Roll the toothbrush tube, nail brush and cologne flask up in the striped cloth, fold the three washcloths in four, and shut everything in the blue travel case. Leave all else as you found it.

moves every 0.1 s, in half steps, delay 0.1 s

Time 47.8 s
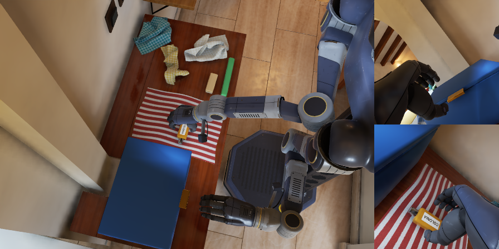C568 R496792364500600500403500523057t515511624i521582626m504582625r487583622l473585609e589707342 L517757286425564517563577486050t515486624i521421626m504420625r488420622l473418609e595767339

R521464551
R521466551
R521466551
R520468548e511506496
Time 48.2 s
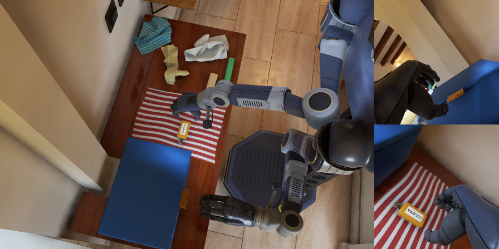C568 R499784373500600500403500523057t515511624i521582626m504582625r487583622l473585609e589700342 L517757287425564517563577486050t515486624i521421626m504420625r488420622l473418609e595767339

R513480530
hold
hold
hold
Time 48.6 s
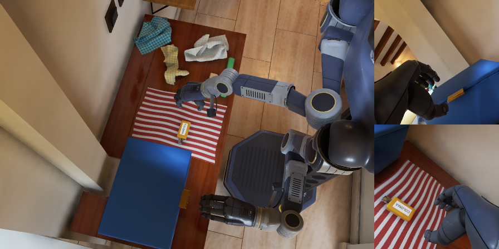C568 R502780380500600500403500523057t515511624i521582626m504582625r487583622l473585609e591701341 L517757287425564517563577486050t515486624i521421626m504420625r488420622l473418609e595768339

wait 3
R501498503
R498498505502498501500
R495496511502496501500e497520503
R493496515502496501500e497522503
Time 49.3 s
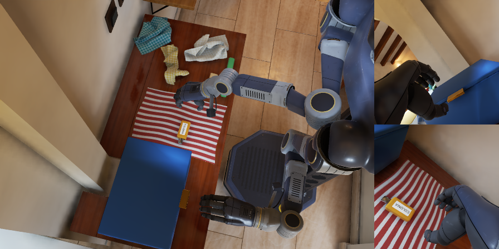C568 R501780380500600501402500522057t515511624i521582626m504582625r487583622l473585609e590701341 L517757287425564517563577486050t515486624i521421626m504420625r488420622l473418609e595768339

R490494517504496500500e494522504
R489494519504494500500e490530507
R488494521504492500500e490534508
R487492523507490499500e489536510
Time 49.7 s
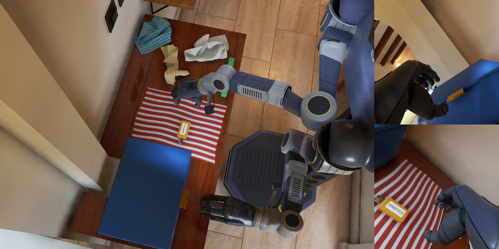C568 R499779384501600503402500518057t515511624i521582626m504582625r487583622l473585609e589707342 L517757287425564517563577486050t515486624i521421626m504420625r488420622l473418609e595767339

R487492525510488498500e490544513
R487494525510486498500e488548517
R487494523511484496500e486550520
R490494522511482494500e487554523
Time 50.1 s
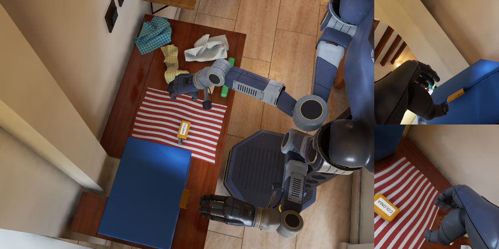C568 R496778389502599510400501509057t515511624i521582626m504582625r487583622l473585609e587716345 L517757287425564517563577486050t515486624i521421626m504420625r488420622l473418609e595767339

R494496519512478492500e488558527
R497498516512476492500e490560531
R501500516515476491500e493560534
R503500512518476490500e494558537
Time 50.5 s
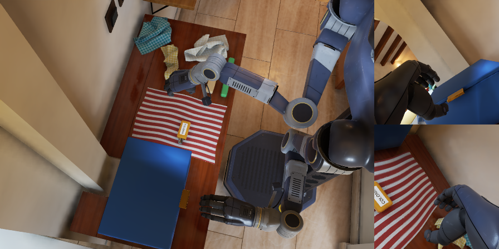C568 R494777393505598520400506493057t515511624i521582626m504582625r487583622l473585609e584729351 L517757287425564517563577486050t515486624i521421626m504420625r488420622l473418609e595767339

R505498509518478490500e497556540
R506494507517480492500e499554541
R504488502518482495500e500548539
R502480496519486498500e500544539
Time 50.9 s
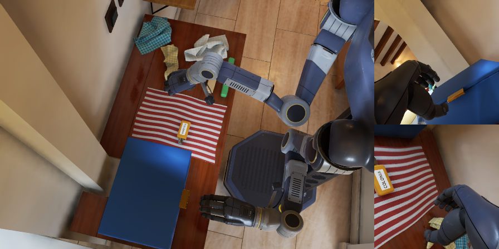C568 R494776396507594535404516477057t515511624i521582626m504582625r487583622l473585609e584742359 L517757287425564517563577486050t515486624i521421626m504420625r488420622l473418609e595767339

R500472491519492502500e502538538
R496466485518496508500e504534535
R493460477518498515500e505530533
R495456472516498518500e505528533
